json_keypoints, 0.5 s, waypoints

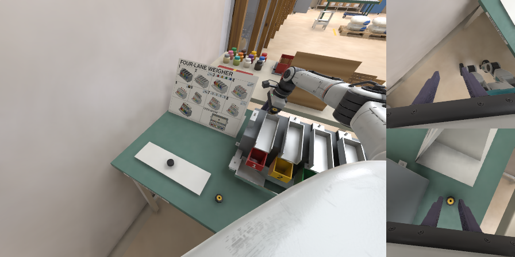R 494 -607 826, 15 17 -97, 74 -67 0, 42. L 320 335 1091, 0 0 -100, 1 -100 0, 61. Base. Head -27 46. Camera 141 -37 1358, 61 -32 -72, -46 -89 0
{"right": {"points": [475.5, -626.8, 942.5, 470.7, -585.8, 825.7, 516.4, -627.2, 825.5]}, "left": {"points": [319.7, 335.7, 1211.1, 319.9, 294.8, 1091.2, 319.3, 375.6, 1090.9]}, "base": [0.0, 0.0, 0.000], "head": [-0.475, 0.808]}

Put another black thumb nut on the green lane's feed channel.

{"right": {"points": [476.0, -627.2, 920.2, 471.3, -586.3, 803.4, 516.8, -627.8, 803.2]}, "left": {"points": [320.5, 335.9, 1210.9, 320.6, 295.0, 1091.1, 320.0, 375.8, 1090.8]}}
